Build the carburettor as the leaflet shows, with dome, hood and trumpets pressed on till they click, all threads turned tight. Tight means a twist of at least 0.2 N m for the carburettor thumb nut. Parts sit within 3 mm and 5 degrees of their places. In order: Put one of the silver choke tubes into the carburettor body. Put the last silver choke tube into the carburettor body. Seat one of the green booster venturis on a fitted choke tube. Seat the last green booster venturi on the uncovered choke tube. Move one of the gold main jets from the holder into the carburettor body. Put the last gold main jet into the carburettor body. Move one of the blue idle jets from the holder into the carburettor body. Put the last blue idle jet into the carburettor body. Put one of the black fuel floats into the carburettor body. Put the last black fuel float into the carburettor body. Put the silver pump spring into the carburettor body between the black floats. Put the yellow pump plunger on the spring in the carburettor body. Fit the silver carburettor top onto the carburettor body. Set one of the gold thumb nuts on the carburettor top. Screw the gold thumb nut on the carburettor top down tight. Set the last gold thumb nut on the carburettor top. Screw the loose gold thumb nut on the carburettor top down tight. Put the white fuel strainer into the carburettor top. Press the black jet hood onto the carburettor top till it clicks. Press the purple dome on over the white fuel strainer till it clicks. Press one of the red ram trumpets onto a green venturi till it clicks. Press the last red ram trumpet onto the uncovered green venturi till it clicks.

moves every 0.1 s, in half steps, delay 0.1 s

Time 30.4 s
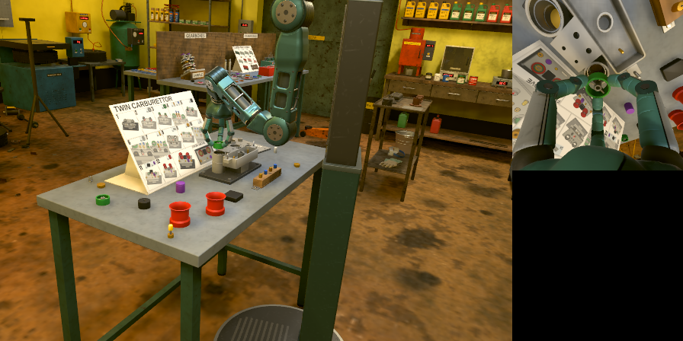C521 R473609601500600500487500401034t500474652i522513652m478512652e523582559

R502506507i488492495m513491494
Ri487491495m513491494
Ri487491495m513491494
Ri488491494m513491493
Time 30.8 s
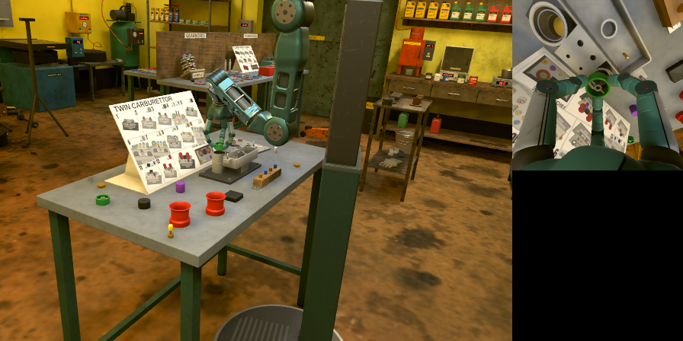C521 R474610602500600500485500401034t500474652i522513652m478512652e524582559

R498500493501496498500i488491494m513491493
R498500487i488491494m513491493
R500500489500496500500i488491494m513491493
Ri488491495m513491494
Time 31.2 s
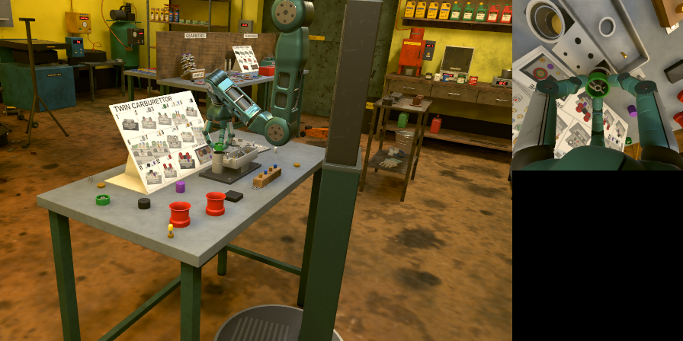C521 R473610600501600500487500401034t500474652i522513652m478513652e524582559

Ri488491495m513490494
Ri488491495m513490494
Ri488491494m513490494
R500504500i488491494m513490494
R500510500i488491494m513490494
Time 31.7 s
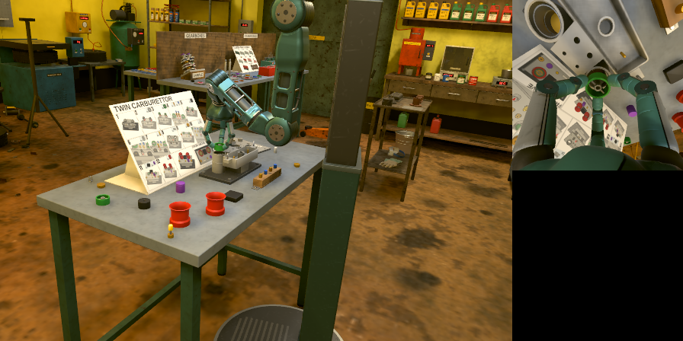C521 R473610600500600500488500401034t500474652i522513652m478513652e525582558

R501516498i488491494m513490494
R500518500500502500500i488491494m513490494
R500514500i488491494m513490493
R500508500i488491494m513490493
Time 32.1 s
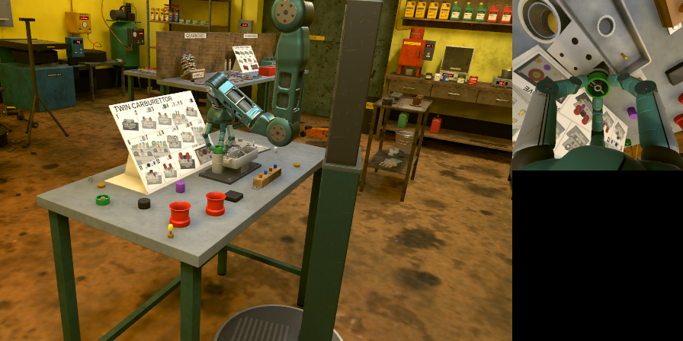C521 R473613600500600500487500401034t500474652i522513652m478513652e526582558

Ri488491495m513490494
Ri488491494m513490494
Ri488491494m513490494
R502500501i488491494m513490494
Rt500509496i490493495m511492495
